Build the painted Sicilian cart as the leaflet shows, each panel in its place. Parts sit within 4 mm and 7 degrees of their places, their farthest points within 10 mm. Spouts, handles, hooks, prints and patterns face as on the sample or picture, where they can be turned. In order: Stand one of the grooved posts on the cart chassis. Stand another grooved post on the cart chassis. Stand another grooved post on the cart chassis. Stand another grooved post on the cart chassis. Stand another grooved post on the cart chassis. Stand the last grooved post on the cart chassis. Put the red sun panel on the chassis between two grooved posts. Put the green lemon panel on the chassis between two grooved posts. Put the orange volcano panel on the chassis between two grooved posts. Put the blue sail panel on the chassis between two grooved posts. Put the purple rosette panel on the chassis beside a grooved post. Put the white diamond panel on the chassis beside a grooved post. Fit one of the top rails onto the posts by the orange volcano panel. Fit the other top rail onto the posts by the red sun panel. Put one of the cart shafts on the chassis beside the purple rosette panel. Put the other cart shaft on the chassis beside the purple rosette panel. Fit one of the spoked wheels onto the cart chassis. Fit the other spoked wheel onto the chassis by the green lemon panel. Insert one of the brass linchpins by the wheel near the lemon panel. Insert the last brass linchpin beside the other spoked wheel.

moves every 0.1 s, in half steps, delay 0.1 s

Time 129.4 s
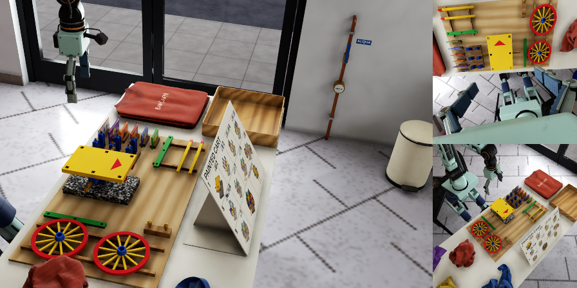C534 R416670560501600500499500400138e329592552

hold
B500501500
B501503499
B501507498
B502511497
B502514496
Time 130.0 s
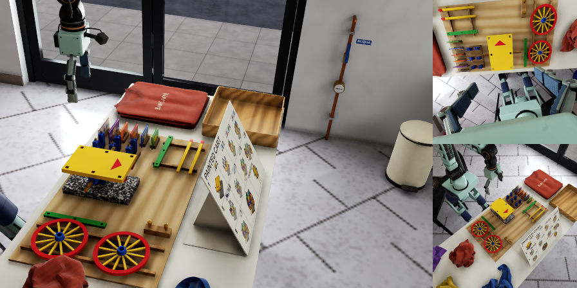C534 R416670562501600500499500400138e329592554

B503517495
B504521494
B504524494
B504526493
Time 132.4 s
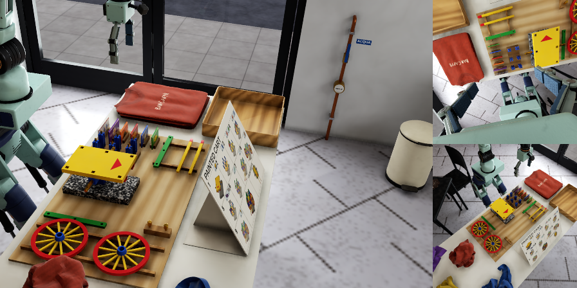C534 R437670625501600500483500401138e350592632

B503518495
B503515496
B502511497
B501508498
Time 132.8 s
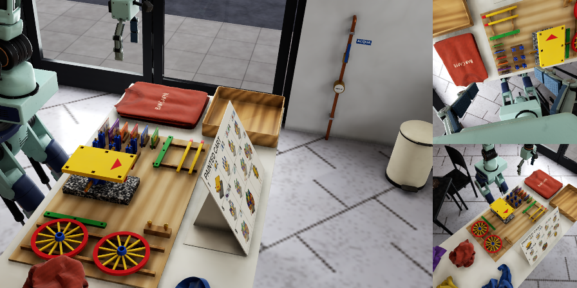C534 R440670631501600500482500402138e353592638

B501505499
hold
hold
hold
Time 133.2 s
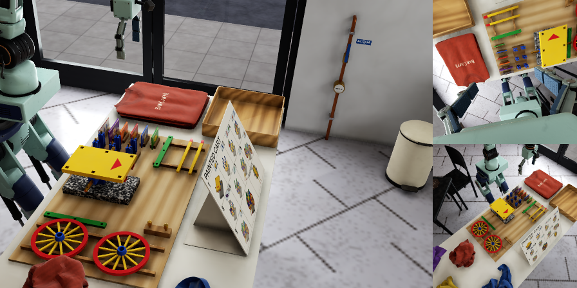C534 R440670632501600500481500402138e353592639

hold
hold
R510500499501506502500
R520498497504514505500
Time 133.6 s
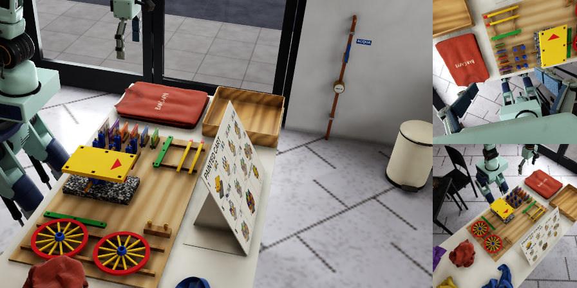C534 R440670632501600500481500402138e353592639

R540498494508528510500
R561496492511540513500
R576496488515550514500
R587494489519556512500
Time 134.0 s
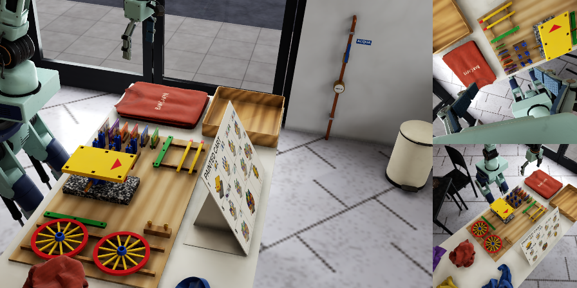C534 R453669630493599509453505412138e371597632

R590492490521560512500
R590494490523560511500
R592494489525560506500
R593492487526560502500
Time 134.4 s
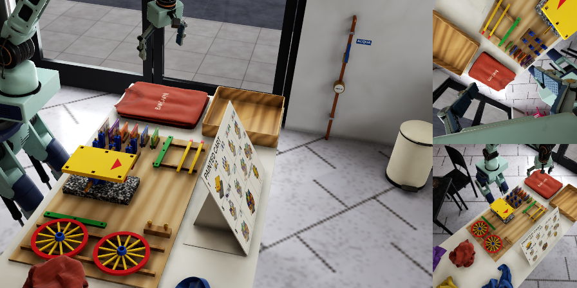C534 R472667628493595529419512442138e392609624

R593490487525560500500
R593492489527560497500
R593492489525562493500
R594490484524562490500
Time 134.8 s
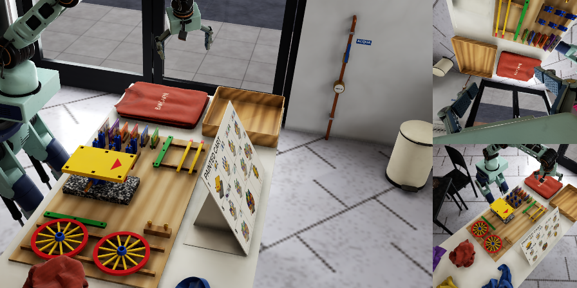C534 R492665625511588546403519486138e402620618

R593494474521562488500
R589502458519562487500
R583510440514564485500
R579516424512566485500
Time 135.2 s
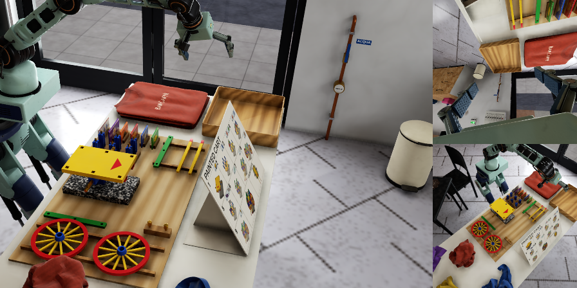C534 R509665619535581548407525527138e403622615

R577522410508568487500
R577528404506568485500
R575526404503568484500
R573526400501568485500
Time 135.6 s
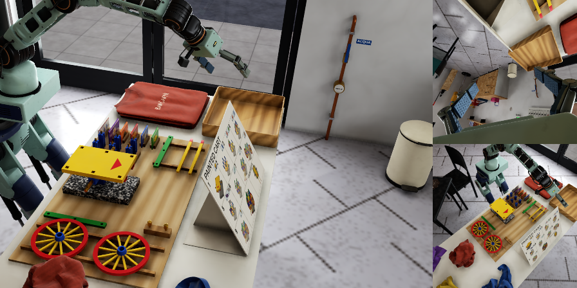C534 R525671600561574528433529569138e401621614

R573526400499566485500
R573528400499566485500
R567524411497562486500
R555520426496552489500
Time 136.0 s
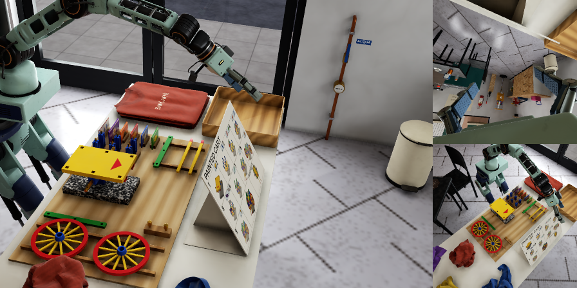C534 R540677579574567496476532592138e408627617

R539510448495538491500
R526506466495524493500
R512500485496512495500
hold
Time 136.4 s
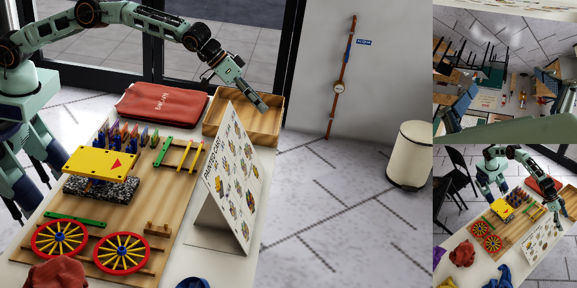C534 R548680569574563477500534594138e416637621

R500498500
R499498498500500500500
hold
R500500500
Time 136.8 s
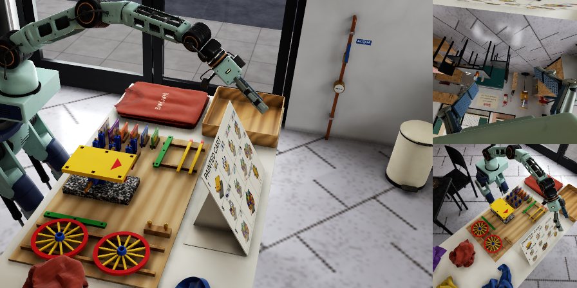C534 R548679569574563476501534594138e416637621

hold
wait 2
R496492501500498500500
R486482503501496502460
R463474509502490506460
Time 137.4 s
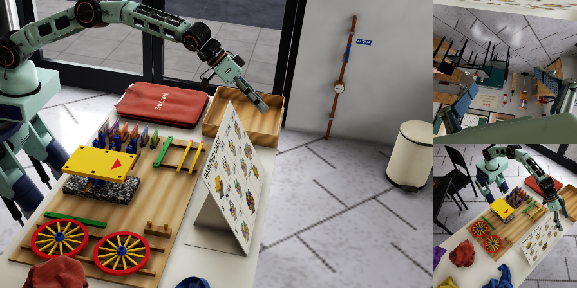C534 R547678569574563477500534594138e416637621

R438472517503482509460
R412472526504472511460
R390480532503464514460
R381484535504462518460
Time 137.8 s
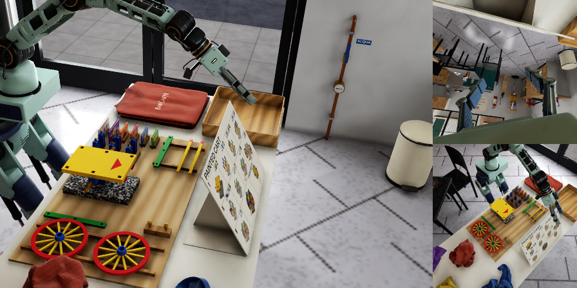C534 R532673573572568490483532593096e406623620

R379486536502460518460
R378492538500460519460
R379502536499460522470
R388522532498464524500
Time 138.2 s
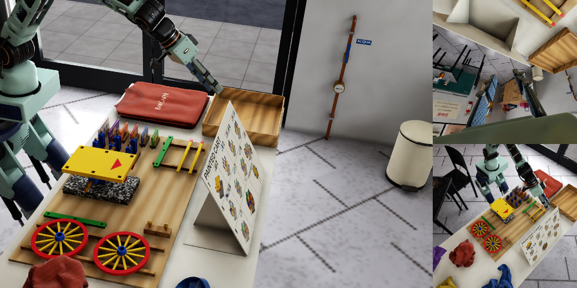C534 R503671582562578511450528582031e385607618

R397544527497466527500
R405568526493466528500
R409586523491468529500
R415594523489470529500
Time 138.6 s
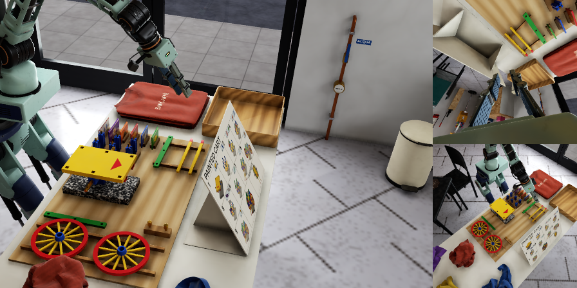C534 R485681587545587519430522568030e380604619

R414596521486470528500
R412598522485470529500
R414594521484470527500
R417594523481470524500
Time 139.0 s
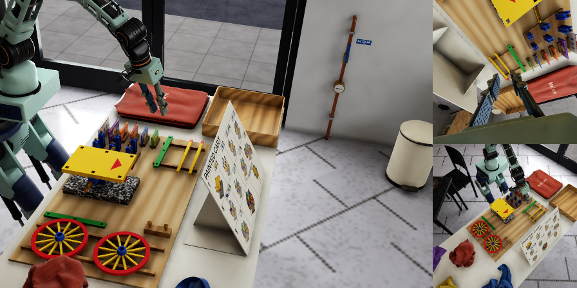C534 R466702592523596517413512548030e380603621

R417594523480470522500
R421594521479472520500e506500511
R432590517481476517500
R449580511486482513500
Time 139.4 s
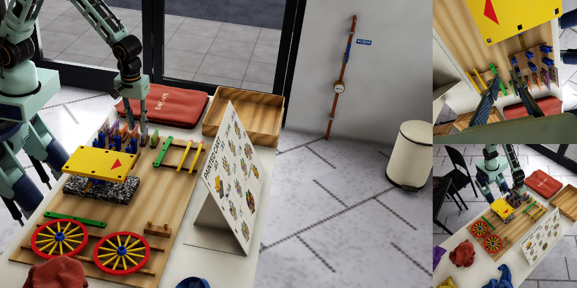C534 R447725597504600504403503525030e381603625

R467566509490488508500
R482544504495494504500
R494524502
hold
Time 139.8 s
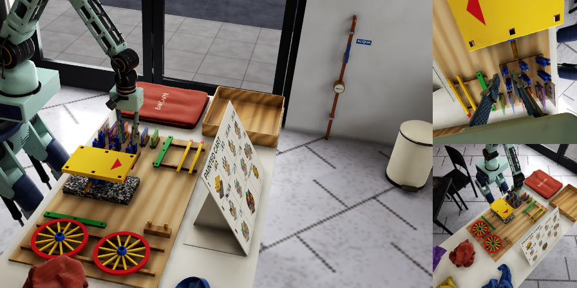C534 R443736598501600499402501519030e385605625

hold
hold
R500500500
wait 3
R500504500
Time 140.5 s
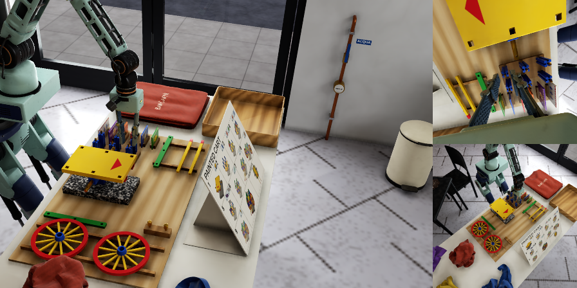C534 R443736598501600499402501520030e385605625

R500510500
R500522500
R500530500
R500534500
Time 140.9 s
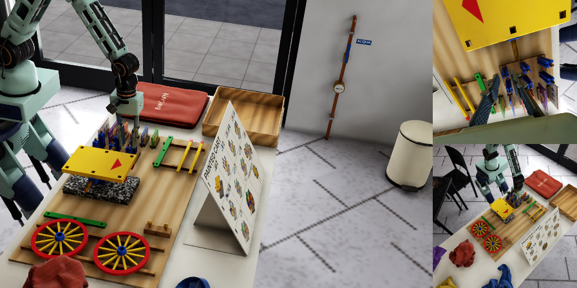C534 R443739598501600499402501520030e387606624

R499532503
R499524503
R500514500
hold
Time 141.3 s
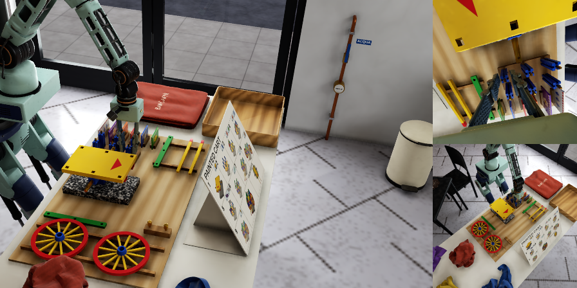C534 R443745599500600499402501520030e391609623

hold
R500500500500500500470
hold
hold
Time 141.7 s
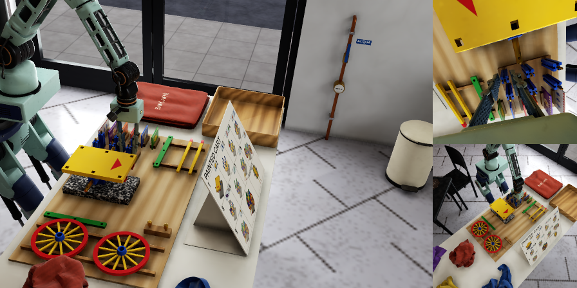C534 R443746598501600499402501520026e391609623

hold
hold
hold
R500498500
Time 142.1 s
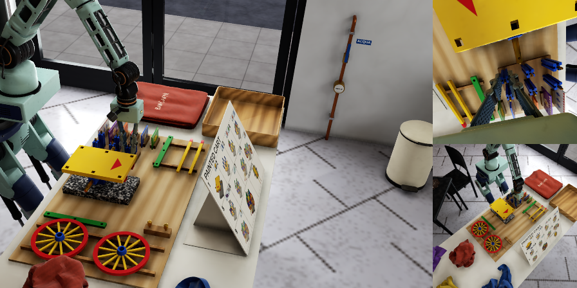C534 R443746598500600499402501520017e391609623

R500492500
R500484500
R500464500
R500442494
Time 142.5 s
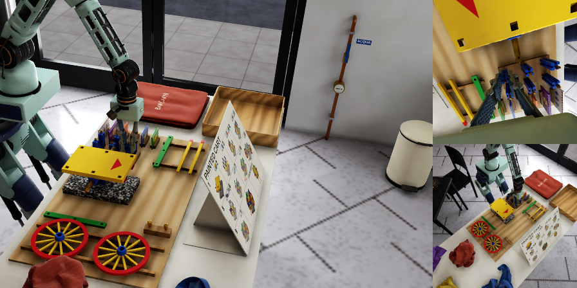C534 R443743598501600499402501520017e390608623

R501424478
R501416461
R502414440
R501422423
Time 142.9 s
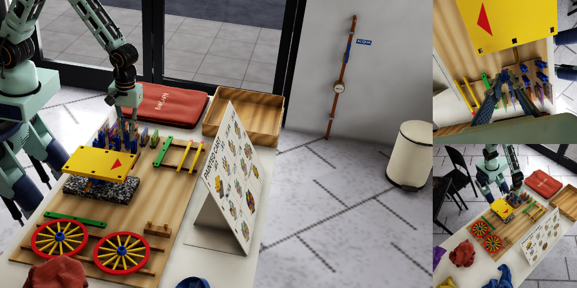C534 R443724591501600499402501520017e380602625

R501432413
R501442406
R502464402
R504484395
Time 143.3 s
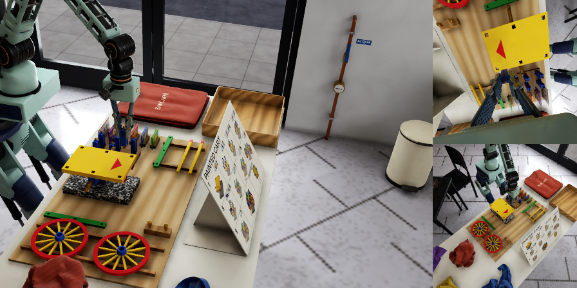C534 R443712573501600499402501520017e379603620

R504508397
R502520402
R500526422
R502524444
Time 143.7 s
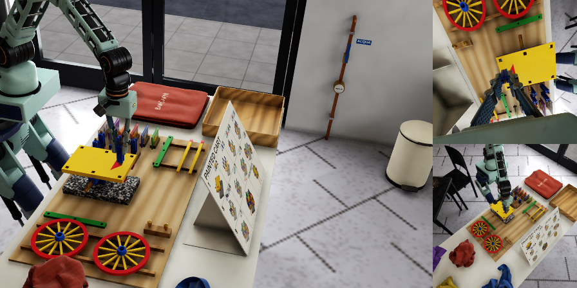C534 R443714552500600500402500520017e385610609

R501518472
R501510489
hold
R500502500
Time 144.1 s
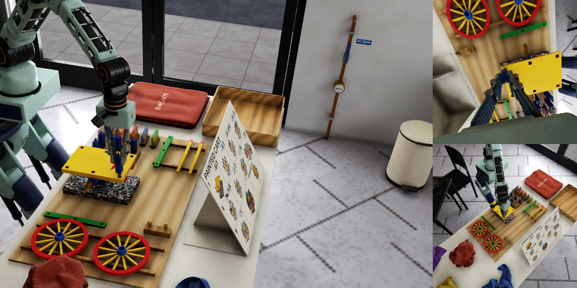C534 R444717546500600499402501520017e387614605

hold
hold
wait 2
R500504500
R500508500
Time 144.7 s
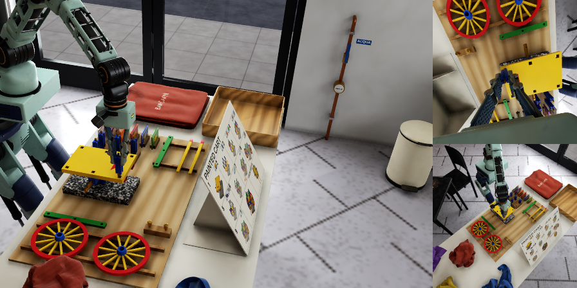C534 R444717546500600499402501520017e387614605

R500514500
R500518500
R500520500
R500524500
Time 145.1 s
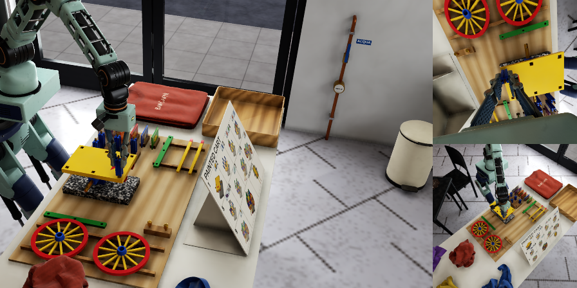C534 R444720546501600499402501520017e388615604

R500530500
R500530500
R500528500
hold
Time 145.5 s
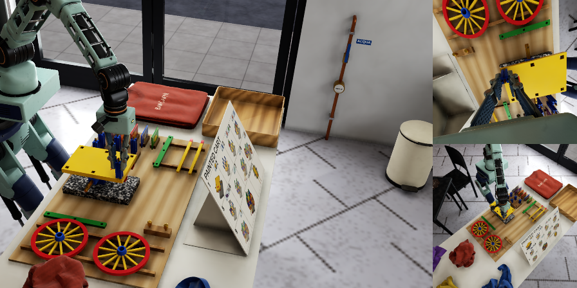C534 R444722546501600499402501520017e389615603

hold
R501524502
R501526502
R501528502
R500530500
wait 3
R501522502
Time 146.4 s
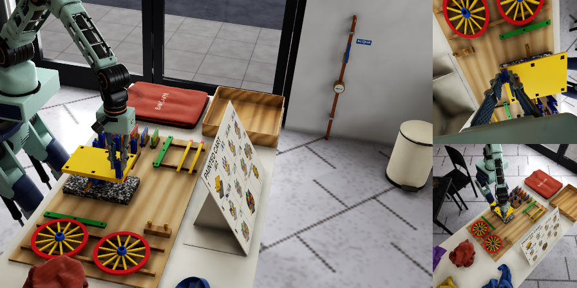C534 R444722546501600499402501520017e389615603

R501514502
R501508502
R500502500
R500500500
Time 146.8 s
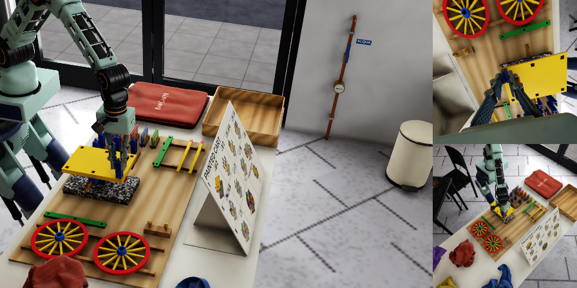C534 R444722546501600499402501520017e388615604

R500500500500500500513
hold
hold
hold
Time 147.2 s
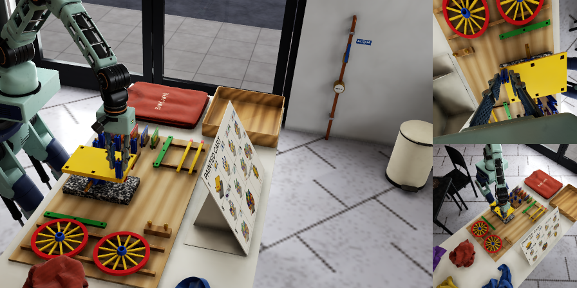C534 R444722546501600499402501520029e388615604

R501500502
R501494504
R501488508
R503488527
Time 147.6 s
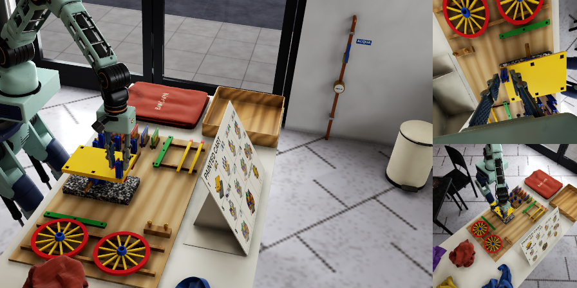C534 R444721546501600499402501520030e388615604

R504492549
R508504578e488476534
R508518597
R503526607
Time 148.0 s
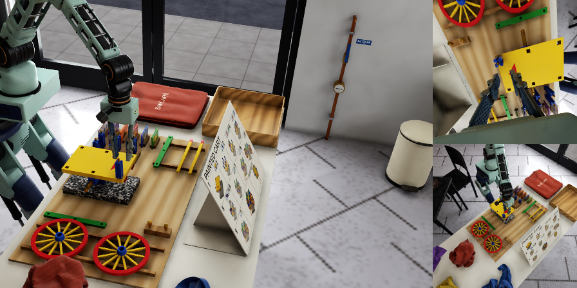C534 R445722562501600499402501520030e386609612

R493528608
R475530604
R456530600
R444530594
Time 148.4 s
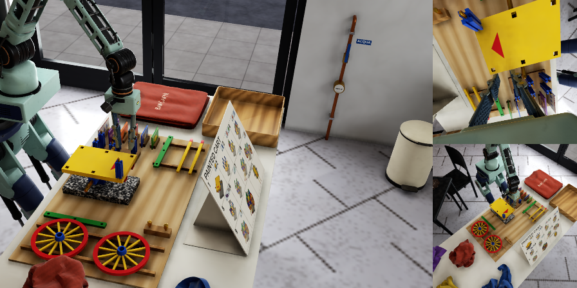C534 R440728585501600498402501520030e382604622

R440530584503500501500
R450530568
R462528549
R478520529
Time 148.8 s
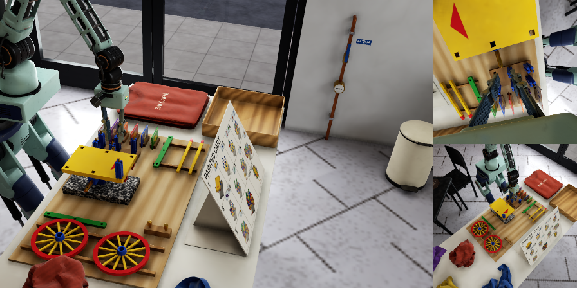C534 R430734599501600499402501520030e377600627

R489512512
R499506503
hold
hold
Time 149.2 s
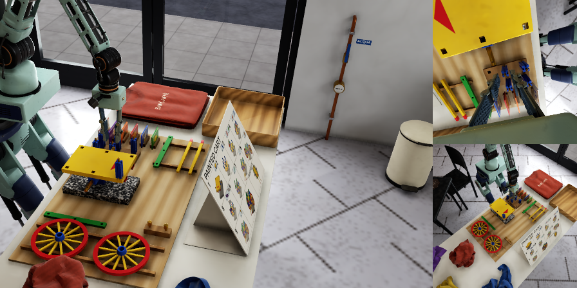C534 R428736601501600499402501520030e377600628

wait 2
R500504500
R500510500
R498522501
R498530501
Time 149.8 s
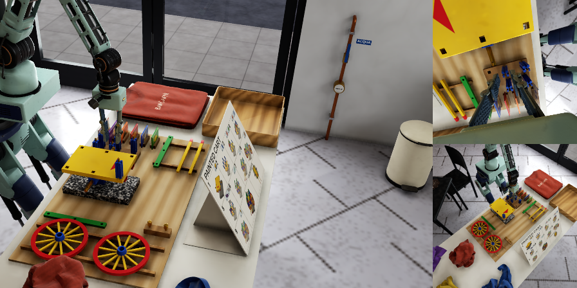C534 R428737601501600499402501520030e378600628

R500532500
R502530499
R500524500
R500514500500500500470
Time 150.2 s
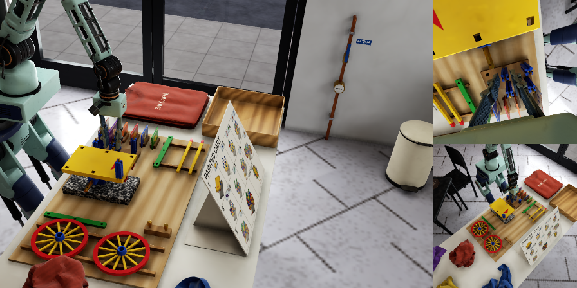C534 R428744601500600500402500520030e383604625

R500506500
hold
hold
hold
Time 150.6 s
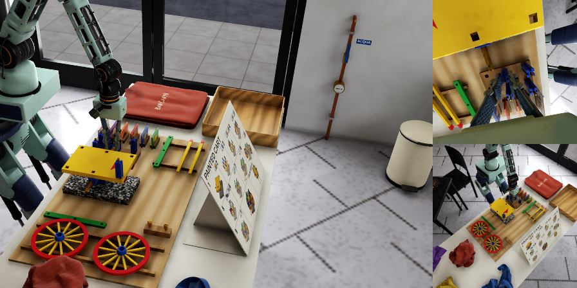C534 R428746602500600500402500520017e384604625

hold
hold
R500494500
R500482500
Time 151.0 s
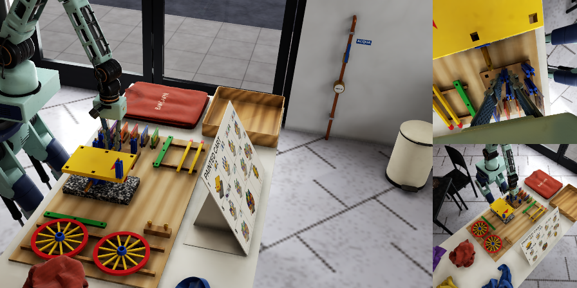C534 R428746602500600500402500520017e384604625

R500460500
R499438498
R499420492
R499410484
